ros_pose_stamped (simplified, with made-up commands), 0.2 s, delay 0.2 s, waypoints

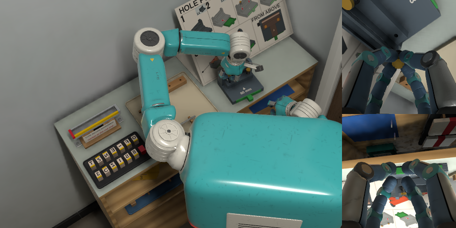R 384 -43 44, 57 39 -73, 9 85 52, 14, tips 0 -14 123, 14 0 124, 0 14 123, -13 0 123. L 468 124 109, 21 14 -97, -79 -55 -25, 10, tips 0 10 123, 11 0 123, 0 -14 123, -12 0 123. Base. Camera -569 79 1415, 54 15 -83, 14 -99 -9
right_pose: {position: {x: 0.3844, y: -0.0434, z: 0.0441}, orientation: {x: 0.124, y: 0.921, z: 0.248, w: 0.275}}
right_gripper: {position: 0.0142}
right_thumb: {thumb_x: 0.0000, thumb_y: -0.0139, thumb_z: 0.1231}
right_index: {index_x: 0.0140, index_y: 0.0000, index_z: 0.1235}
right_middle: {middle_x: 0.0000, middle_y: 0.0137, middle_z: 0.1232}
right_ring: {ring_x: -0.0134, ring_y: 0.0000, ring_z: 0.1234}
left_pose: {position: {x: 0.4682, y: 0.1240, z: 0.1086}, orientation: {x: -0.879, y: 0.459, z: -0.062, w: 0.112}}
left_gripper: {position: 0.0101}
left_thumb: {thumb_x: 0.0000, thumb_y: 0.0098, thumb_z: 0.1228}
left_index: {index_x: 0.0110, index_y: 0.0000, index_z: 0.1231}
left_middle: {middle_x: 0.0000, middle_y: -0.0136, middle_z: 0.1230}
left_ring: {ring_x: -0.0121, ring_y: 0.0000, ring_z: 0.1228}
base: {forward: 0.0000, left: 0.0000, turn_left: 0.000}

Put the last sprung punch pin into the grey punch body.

right_pose: {position: {x: 0.3844, y: -0.0423, z: 0.0443}, orientation: {x: 0.123, y: 0.921, z: 0.247, w: 0.275}}
right_gripper: {position: 0.0144}
right_index: {index_x: 0.0139, index_y: 0.0000, index_z: 0.1235}
right_middle: {middle_x: 0.0000, middle_y: 0.0134, middle_z: 0.1233}
right_ring: {ring_x: -0.0135, ring_y: 0.0000, ring_z: 0.1233}
left_pose: {position: {x: 0.4766, y: 0.1162, z: 0.1096}, orientation: {x: -0.879, y: 0.460, z: -0.065, w: 0.113}}
left_gripper: {position: 0.0000}
left_thumb: {thumb_x: 0.0000, thumb_y: -0.0030, thumb_z: 0.1156}
left_index: {index_x: -0.0073, index_y: -0.0010, index_z: 0.1118}
left_middle: {middle_x: -0.0010, middle_y: 0.0065, middle_z: 0.1109}
left_ring: {ring_x: 0.0075, ring_y: -0.0010, ring_z: 0.1100}
